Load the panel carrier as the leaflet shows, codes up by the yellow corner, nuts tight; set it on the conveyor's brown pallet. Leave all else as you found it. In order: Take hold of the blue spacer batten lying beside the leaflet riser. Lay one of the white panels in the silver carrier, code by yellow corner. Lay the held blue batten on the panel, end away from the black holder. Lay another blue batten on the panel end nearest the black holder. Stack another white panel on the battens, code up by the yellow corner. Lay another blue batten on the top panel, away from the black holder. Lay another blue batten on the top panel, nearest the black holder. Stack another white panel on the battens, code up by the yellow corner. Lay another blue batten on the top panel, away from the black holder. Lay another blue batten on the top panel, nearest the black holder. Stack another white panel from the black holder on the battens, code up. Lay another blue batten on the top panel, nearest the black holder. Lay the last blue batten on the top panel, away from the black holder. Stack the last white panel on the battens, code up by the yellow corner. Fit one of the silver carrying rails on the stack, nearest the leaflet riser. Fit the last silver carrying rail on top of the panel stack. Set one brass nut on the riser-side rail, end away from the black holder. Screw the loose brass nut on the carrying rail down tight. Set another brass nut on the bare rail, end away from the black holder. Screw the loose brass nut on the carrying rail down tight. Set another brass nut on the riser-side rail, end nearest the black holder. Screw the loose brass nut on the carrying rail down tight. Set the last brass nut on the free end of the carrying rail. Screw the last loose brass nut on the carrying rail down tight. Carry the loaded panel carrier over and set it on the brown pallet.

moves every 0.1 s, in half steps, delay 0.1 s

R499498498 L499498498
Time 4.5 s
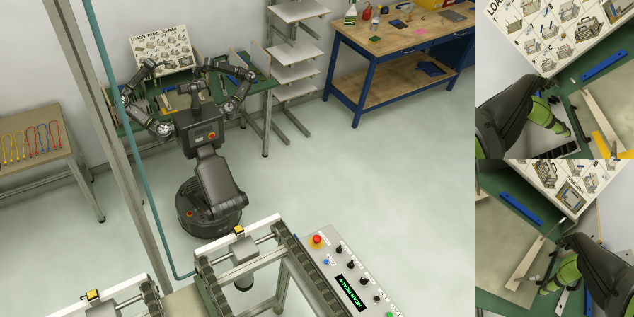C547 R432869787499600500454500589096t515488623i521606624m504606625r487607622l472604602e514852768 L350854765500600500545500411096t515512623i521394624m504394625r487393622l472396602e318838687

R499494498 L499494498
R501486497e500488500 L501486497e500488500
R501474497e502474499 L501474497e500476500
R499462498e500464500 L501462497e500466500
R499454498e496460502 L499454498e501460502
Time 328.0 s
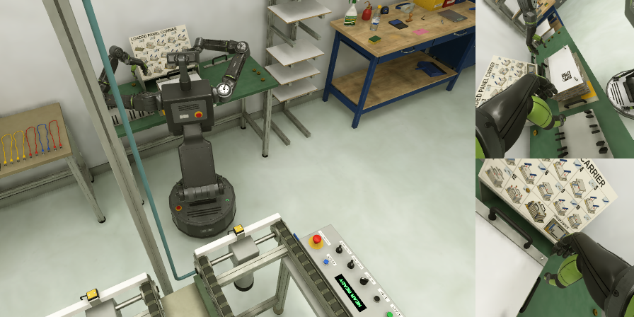C547 R421843800503600501447500585050t515515624i521580626m504579625r488580621l472582609e506792753 L339824738500600500419500442050t515485624i521421625m504421625r487420621l472419610e289828683

R502498499
hold
hold
hold
B500498503
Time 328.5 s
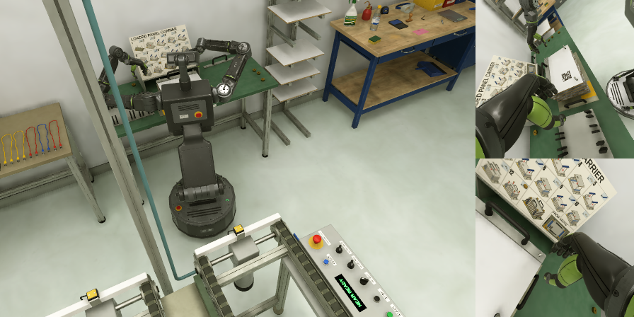C547 R421843801503600501447500585050t515515624i521580626m504579625r488580621l472582609e506792753 L339824738500600500419500442050t515485624i521421625m504421625r487420621l472419610e289828683

B500491513
B501482527
R508498499500500500500 B502473542
B502465553
B502459562
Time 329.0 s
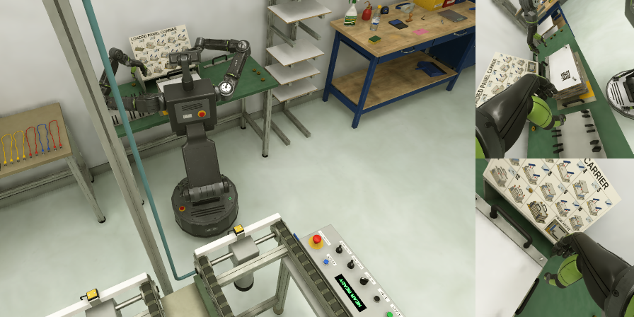C547 R417843802503600502439501580050t515515624i521580626m504579625r488580621l472582609e506792765 L341824732500600500425500434050t515485624i521421625m504421625r487420621l472419610e299828671

B503454569
B504452572
B504452572
B504454570
B503458564
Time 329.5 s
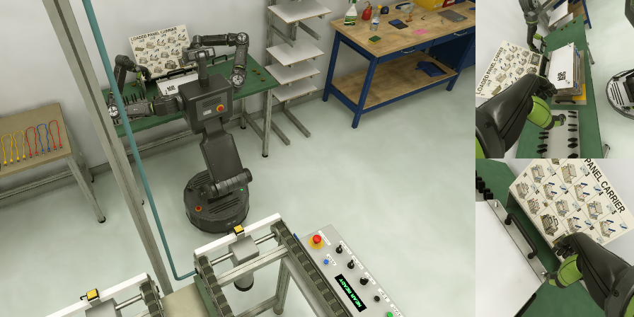C547 R406843804503600502421501561050t515515624i521580626m504579625r488580621l472582609e501792792 L352823717500600500444500417050t515485624i521421625m504421625r487420621l472419610e326828646

B503463556
B502470546
B501479533
B500488518
hold
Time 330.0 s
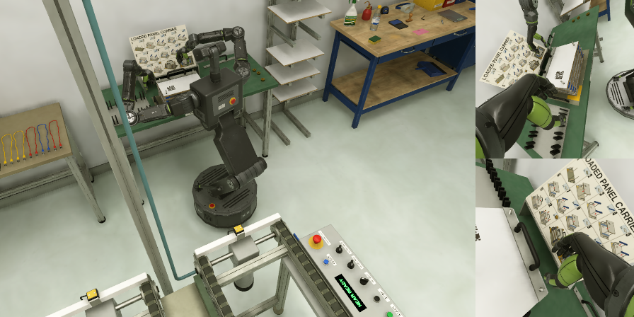C547 R399843805502600503411501546050t515515624i521580626m504579625r488580621l472582609e495792807 L360823709500600500460500408050t515485624i521421625m504421625r487420621l472419610e345828635

hold
hold
hold
hold
R505498502
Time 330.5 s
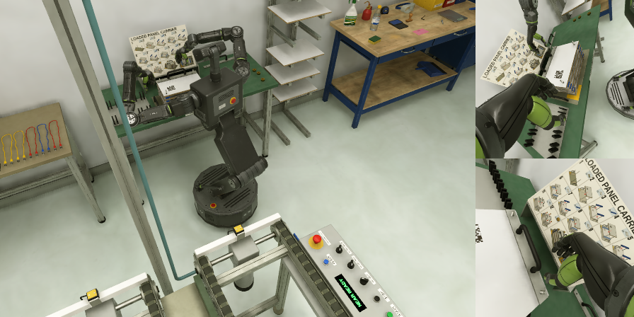C547 R398843804502600503411501546050t515515624i521580626m504579625r488580621l472582609e495792806 L359824708500600500460500408050t515485624i521421625m504421625r487420621l472419610e345828635

hold
hold
hold
R525492524500502500500
R551488550500506500500
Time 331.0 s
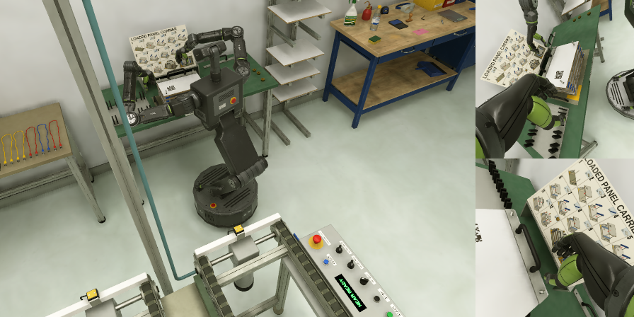C547 R399843804502600503411501546050t515515624i521580626m504579625r488580621l472582609e497792807 L360824708500600500460500408050t515485624i521421625m504421625r487420621l472419610e345828635

R569484567500510500500
R575484573500510500500e568512502
R580484578498510501500e571512499
R580484578498512501500
R580484578500512500500
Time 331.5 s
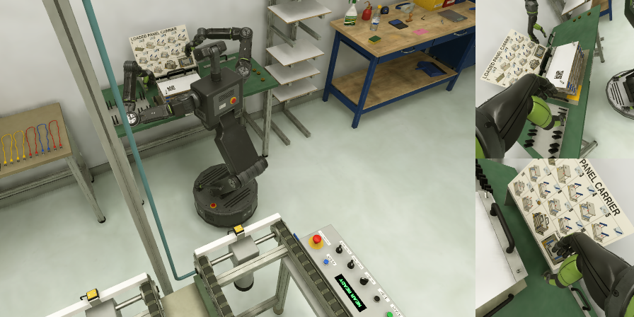C547 R417839824502600501416501554050t515515624i521580626m504579625r488580621l472582609e516797807 L360823709500600500460500408050t515485624i521421625m504421625r487420621l472419610e345828635

R577484576500512500500
R580484578500512500500
R579484576500510500500e543510489
R579484576500512500500
R575488577500512500500
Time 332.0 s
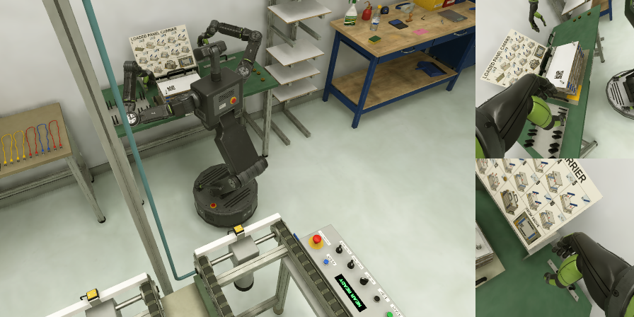C547 R438835845501600501422501562050t515515624i521580626m504579625r488580621l472582609e529801805 L360824709500600500460500408050t515485624i521421625m504421625r487420621l472419610e345828635

R566508581500512500500
R551532583500512500500
R533554580502510499500
R520570574502508499500
R512576571503508501500e472518516
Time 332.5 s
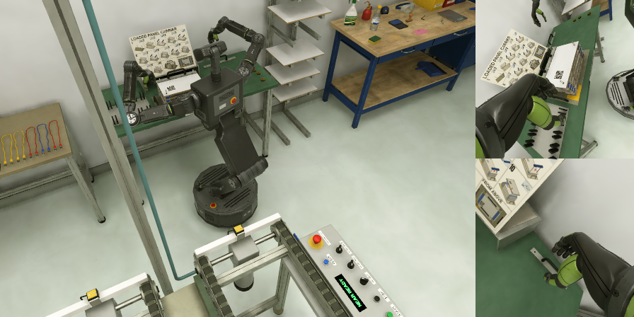C547 R451843867501600500429501570050t515515624i521580626m504579625r488580621l472582609e528807807 L360823709500600500460500408050t515485624i521421625m504421625r487420621l472419610e345828635

R509578570501508502500e467516514
R511578569501508502500e456526520
R511578569502508499500
R511578569502508499500
R509574563501508502500
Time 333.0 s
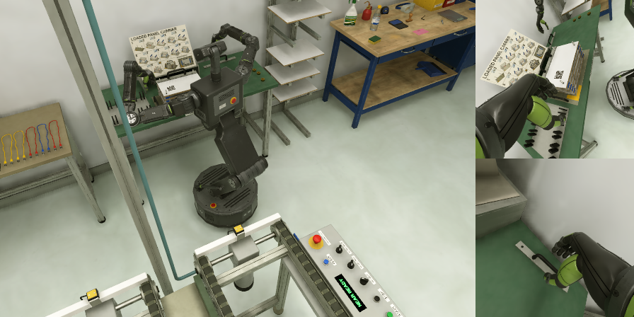C547 R454865887501600499434501575050t515515624i521580626m504579625r488580621l472582609e516815811 L360823709500600500460500408050t515485624i521421625m504421625r487420621l472419610e345828635

R506568547501506502500
R503556529503504501500
R501532513
R499508503502502499500
hold
